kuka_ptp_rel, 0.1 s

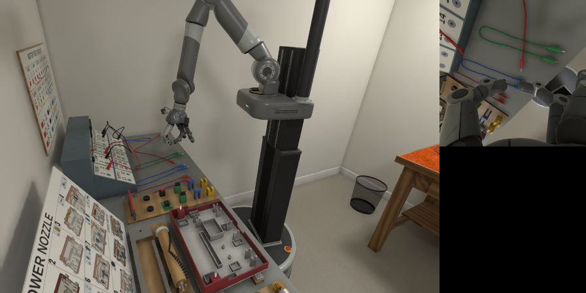R joints 16 37 10 132 37 -1 92, 491 -26 121, 21 7 -98, -72 -67 -20, 20, tips 0 -22 158, 30 124 157, 0 20 160, -30 122 159. Torso joints 919. Base. Camera 566 1035 609, -26 -87 -43, -96 26 6

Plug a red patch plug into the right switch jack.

PTP_REL {A1 -1.21, A2 0.88, A3 -2.85, A4 -2.90, A5 -3.94, A6 7.41, A7 -0.02}
